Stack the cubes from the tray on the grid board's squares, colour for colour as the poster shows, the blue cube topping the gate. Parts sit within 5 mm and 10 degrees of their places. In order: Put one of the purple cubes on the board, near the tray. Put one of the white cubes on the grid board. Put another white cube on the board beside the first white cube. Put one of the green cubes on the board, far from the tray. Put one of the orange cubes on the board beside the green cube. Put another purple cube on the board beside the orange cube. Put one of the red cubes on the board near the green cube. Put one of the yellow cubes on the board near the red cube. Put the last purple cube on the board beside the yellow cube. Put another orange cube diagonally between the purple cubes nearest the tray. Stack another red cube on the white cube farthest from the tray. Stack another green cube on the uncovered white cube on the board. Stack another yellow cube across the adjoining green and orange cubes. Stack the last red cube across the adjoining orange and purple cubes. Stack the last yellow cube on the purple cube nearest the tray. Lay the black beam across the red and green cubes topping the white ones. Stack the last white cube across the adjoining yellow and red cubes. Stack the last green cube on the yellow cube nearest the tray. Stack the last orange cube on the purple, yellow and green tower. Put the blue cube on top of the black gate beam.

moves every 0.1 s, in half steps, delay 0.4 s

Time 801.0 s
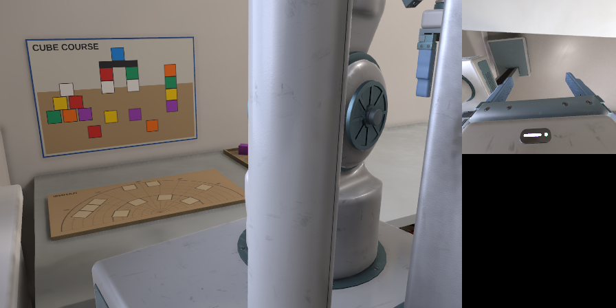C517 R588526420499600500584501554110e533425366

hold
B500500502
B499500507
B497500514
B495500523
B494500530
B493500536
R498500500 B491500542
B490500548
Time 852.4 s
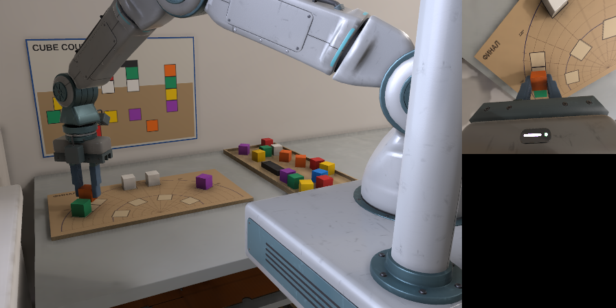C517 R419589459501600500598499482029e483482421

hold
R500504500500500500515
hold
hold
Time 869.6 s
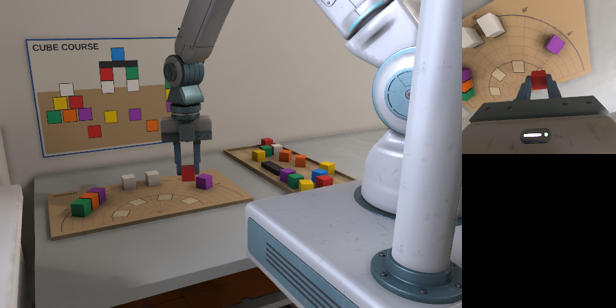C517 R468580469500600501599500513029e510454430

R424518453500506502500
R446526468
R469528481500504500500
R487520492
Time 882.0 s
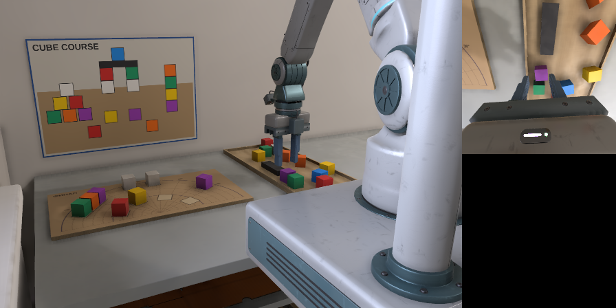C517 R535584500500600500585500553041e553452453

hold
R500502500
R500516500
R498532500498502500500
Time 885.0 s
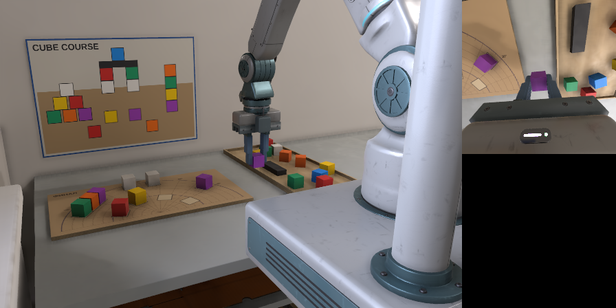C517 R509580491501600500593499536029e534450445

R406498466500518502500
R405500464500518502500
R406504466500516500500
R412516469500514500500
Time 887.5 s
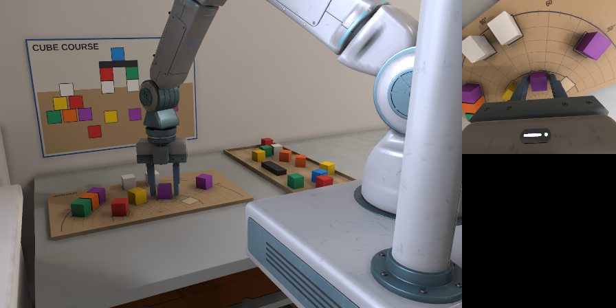C517 R459593473500600500600500505044e502466436

R520434511
R540442526500504500500
R566468545500506500500
R583490554500506498500
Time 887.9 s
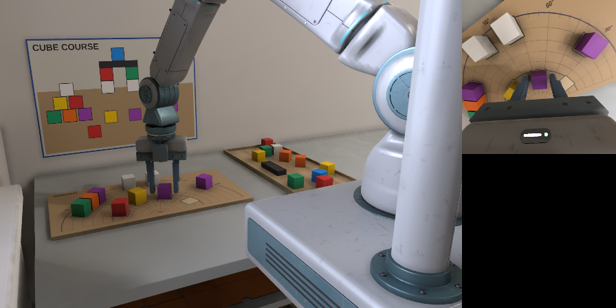C517 R459588473500600500600500504044e505462435

R588500557500506498500
R586504558500506500500
R586506558
R588506557500504500500
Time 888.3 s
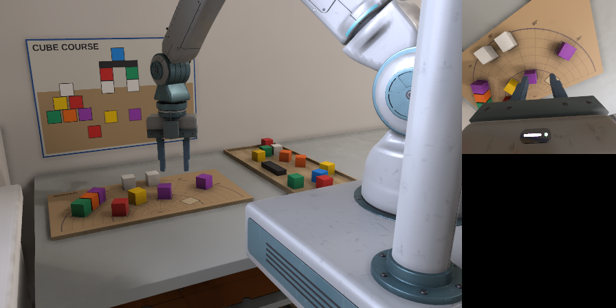C517 R470579480500600500600500501044e514456437

R588504557500506500500
R588506557500508500500
R586506558500506500500
R585506556500506498500
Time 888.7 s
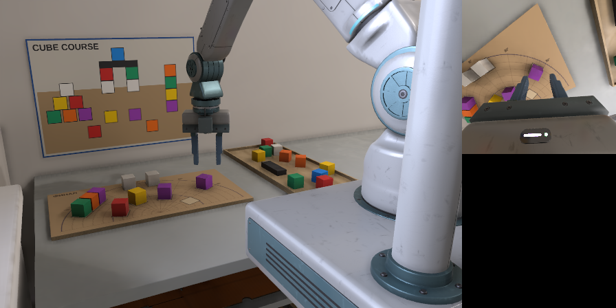C517 R488579492500600500600500498044e523455444

R585504556500506498500
R588504557500506500500
R588504557500506500500
R588504557500506500500
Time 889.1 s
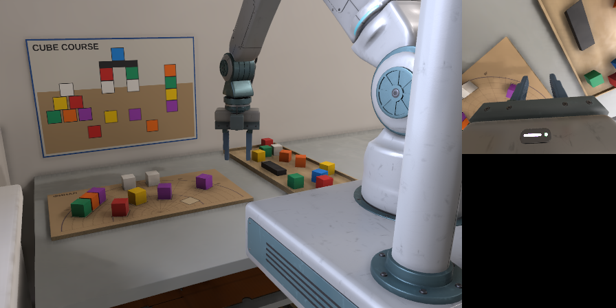C517 R507581504500600500600500493044e533457451

R586504558502506500500
R583506554
R579506553500504500500
R568508544500506500500
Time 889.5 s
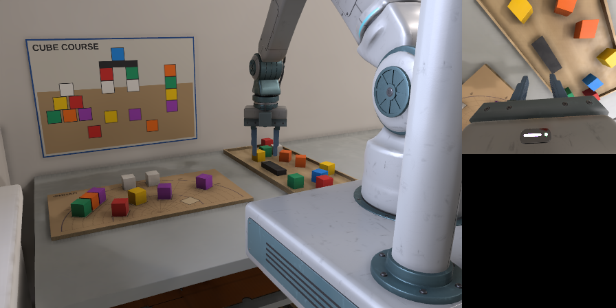C517 R526582516500600499599500488044e543460458

R550508533
R529506520
R513502508
hold
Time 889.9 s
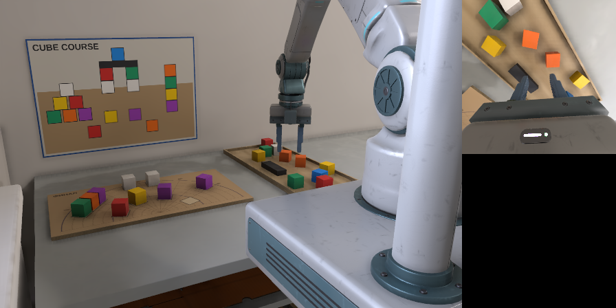C517 R543583528500600500599500485044e552465463

hold
hold
hold
R498516500
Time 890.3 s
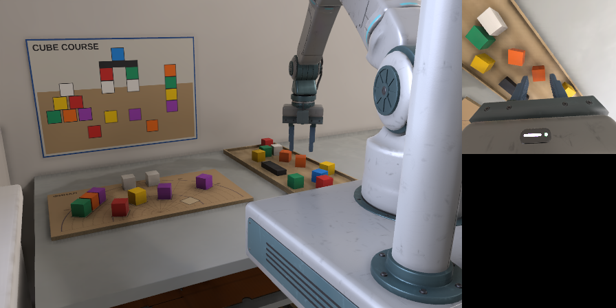C517 R549584531500600500599500483044e554467465

R498532500
R500538500
R500532500
R500524500
R500516500
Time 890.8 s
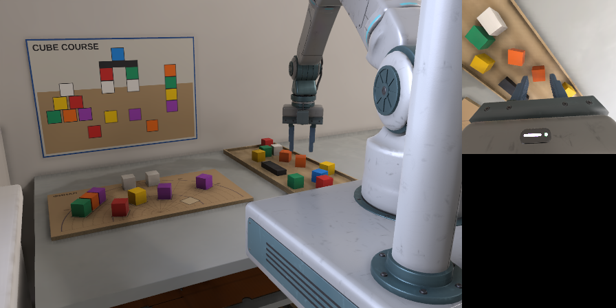C517 R549586531500600500599500483044e554469466

R500510500
hold
hold
R500498500
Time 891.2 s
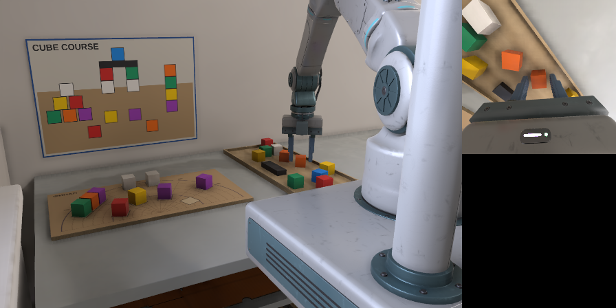C517 R549593531500600500599500483044e553472468

hold
hold
R500500500500500500460
R500500500500500500460
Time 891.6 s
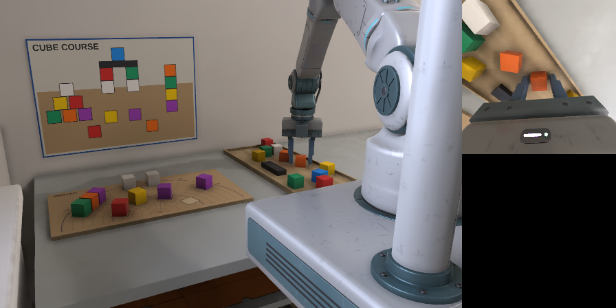C517 R549593531500600500599500483044e553473468

R500500500500500500460
R500500500500500500490
R500488500500500500490
R500468500500500500490
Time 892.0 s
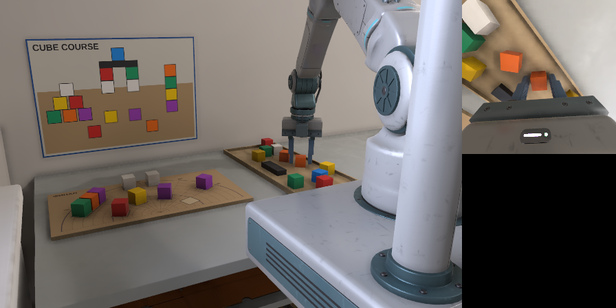C517 R549593531500600500599500483029e553472468

R488454488500494500500
R465450469500484500500
R442460450500476500500
R428476438500472500500
R423490431500472498500e473466468
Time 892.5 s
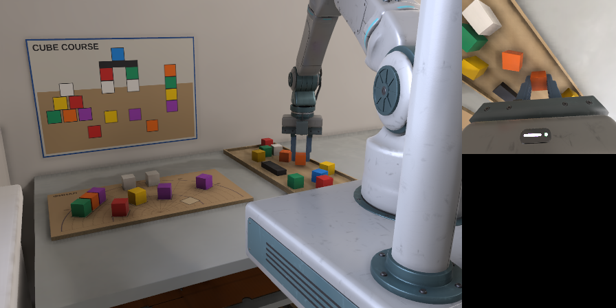C517 R549589531500600500599500484029e553468466

R420496429498472498500e469472470
R421496431498472500500
R419496432500470500500
R420498429500470500500
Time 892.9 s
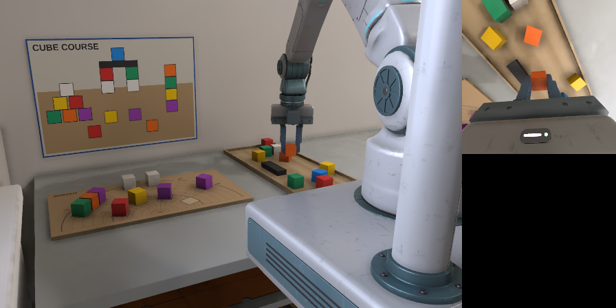C517 R536582520500600501600500502029e548459458

R418496430500472500500
R418496430498472500500
R419496432498472500500
R421498431500472500500
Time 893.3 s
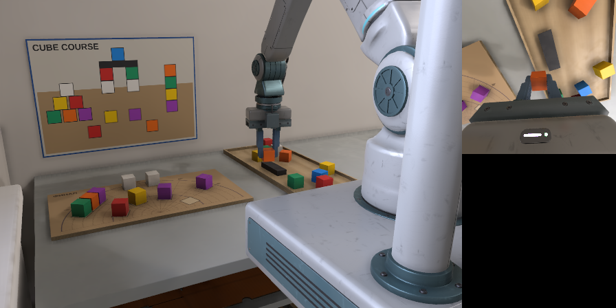C517 R518581505501600500597499523029e540454452

R421496431500472500500
R420496429500470500500
R420498429500470500500
R423508433500472500500
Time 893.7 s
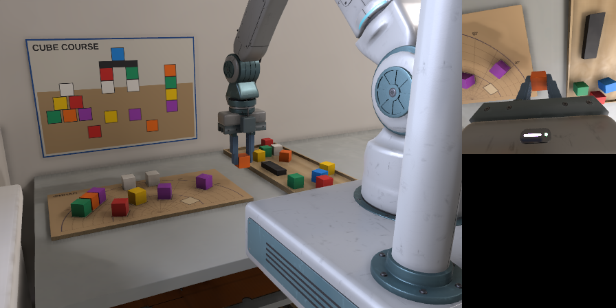C517 R501580491500600500590500543029e531452445

R430520438498474500500
R446530454498478502500
R470536476500484502500
R488532490500490500500
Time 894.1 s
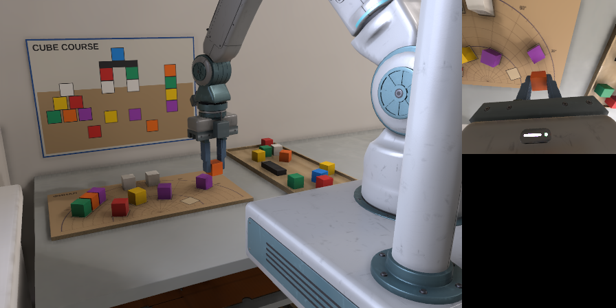C517 R484580476501600500579499562029e522451439

hold
hold
hold
hold
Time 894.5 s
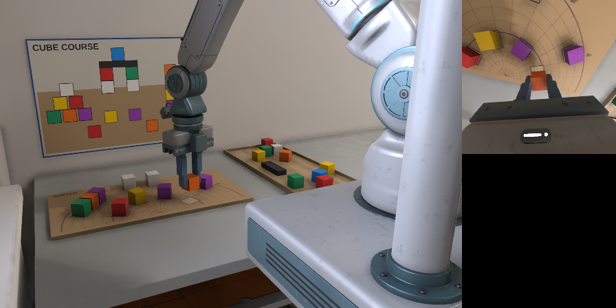C517 R474587467500600500569500573029e516456439

R500514500
R502526500
R502524500
R502514502
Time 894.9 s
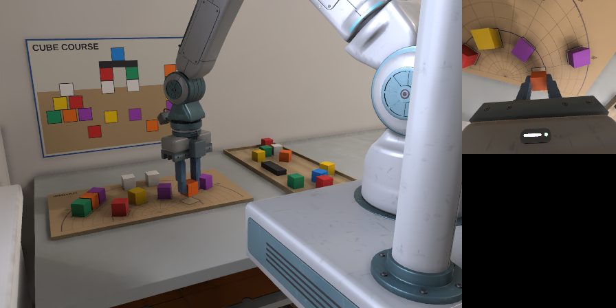C517 R474588467500600500568500573029e516456439

R502506502
hold
hold
R500504500500498500515
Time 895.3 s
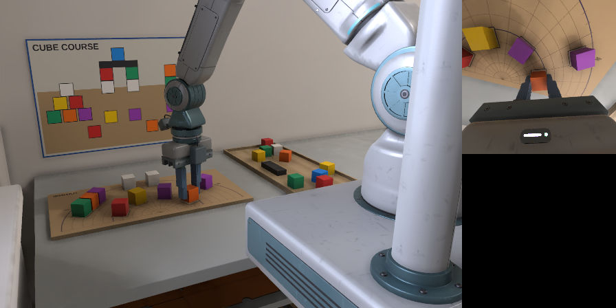C517 R474592467500600500568500573029e514459441

hold
hold
hold
R502488500
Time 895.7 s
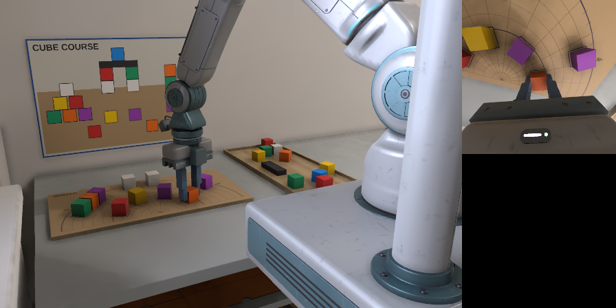C517 R474592467500600500568500574040e514459441

R502468500
R504444501500502500500
R510424502500504500500
R533432507500506500500
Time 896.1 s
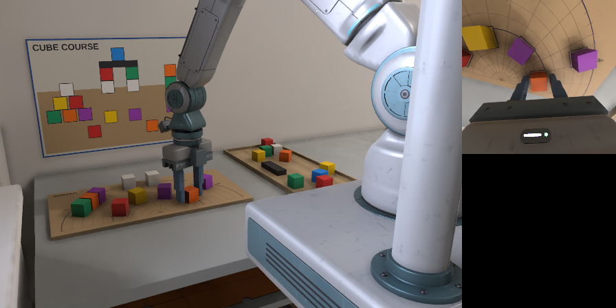C517 R474592467500600500567500574044e514458441

R569460516500510500500
R597488524500514500500
R603502527500514500500
R603508525500514498500
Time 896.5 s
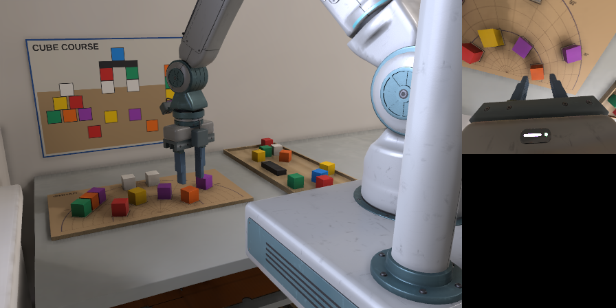C517 R477578468500600500569500572044e522449436

R601510525500514498500
R603510525500514500500
R603510525500514500500
R603510525500514500500
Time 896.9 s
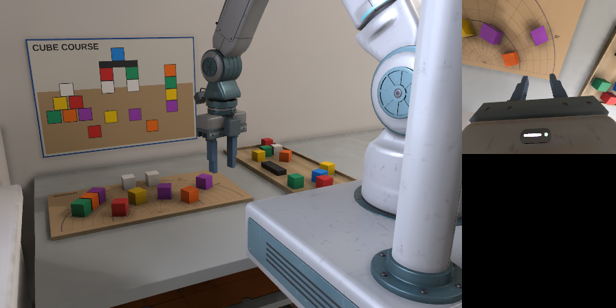C517 R499577473500600500576500565044e533445437

R601510525500514500500
R603508525500514500500
R603510525500514498500
R599510523500512498500
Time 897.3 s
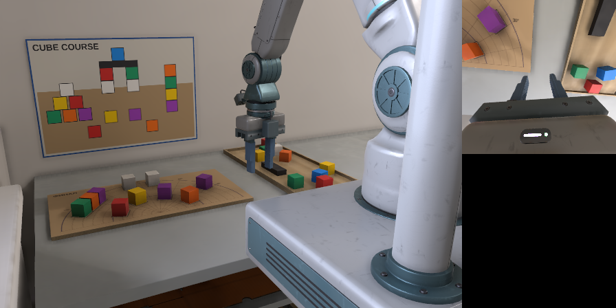C517 R520580478500600500583500556044e543444441

R594510522500512500500
R582510520500510500500
R561512515500508500500
R534508509
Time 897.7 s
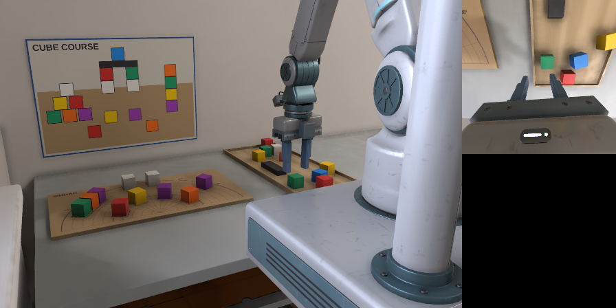C517 R542582483500600500588500548044e555444444

R514504502502502498500
R504500499
R498500500500502500500
hold
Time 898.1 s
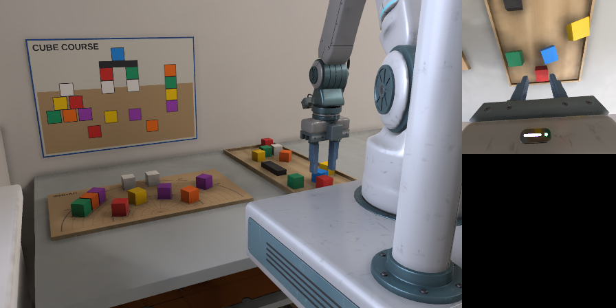C517 R555584486499600500591501542044e563446447

R500500500500500500500
R500508500
R500524500
R500534500
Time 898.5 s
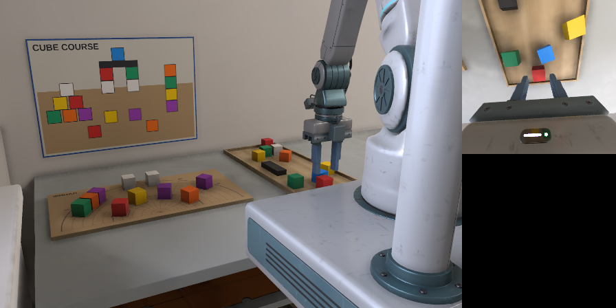C517 R556584486500600500591500541044e563446447

R498536500
R500528500
R500520500
R500512500
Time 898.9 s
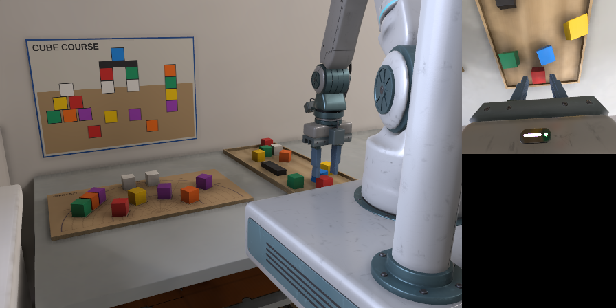C517 R556588486500600500591500542044e562449450

hold
hold
hold
R500500500500498500460
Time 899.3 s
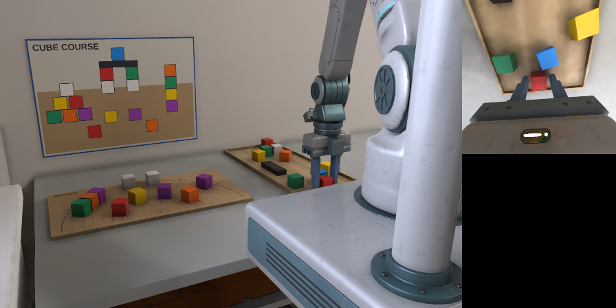C517 R556593486500600500591500542044e561452454

R500500500500498500460
R500500500500500500461
hold
R500488500
R500466500
